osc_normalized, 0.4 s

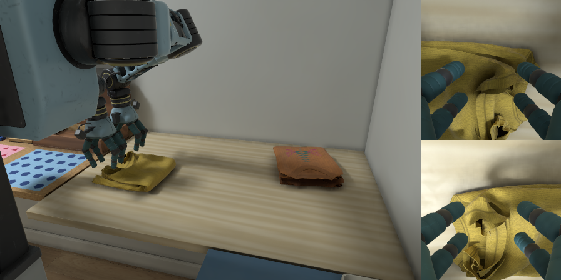R 448 31 74, 0 -8 -100, 0 -100 8, 50, tips 19 -33 131, 19 33 131, -19 33 131, -19 -33 131. L 322 32 73, 0 -8 -100, 0 100 -8, 50, tips 19 33 131, 19 -33 131, -19 -33 131, -19 33 131. Base. Camera -357 -507 465, 88 28 -38, 30 -95 -2

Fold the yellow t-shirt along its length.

[-0.005, -0.003, 0.002, 0.019, -0.001, -0.001, 0.10, 0.000, 0.000, 0.000, 0.000, 0.000, 0.000, 0.000, 0.000, 0.000, 0.000, 0.000, 0.000, 0.001, -0.002, 0.004, 0.012, -0.001, 0.000, 0.10, 0.000, 0.000, 0.000, 0.000, 0.000, 0.000, 0.000, 0.000, 0.000, 0.000, 0.000, 0.000, 0.000, 0.000, 0.000]
